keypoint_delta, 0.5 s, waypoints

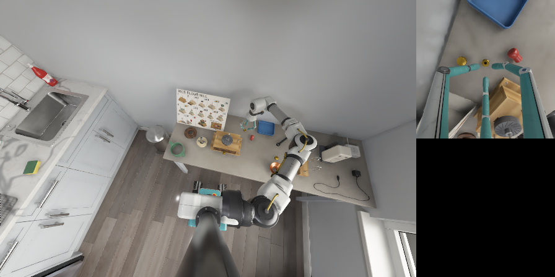R 310 1015 557, 0 100 -1, -23 -1 -97, 34, tips 0 -24 200, 21 12 200, -20 12 200. Base. Camera 1080, 0 91 41, 100 0 0

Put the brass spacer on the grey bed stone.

R502514500501500507499500498t500499500i501500500m499500500
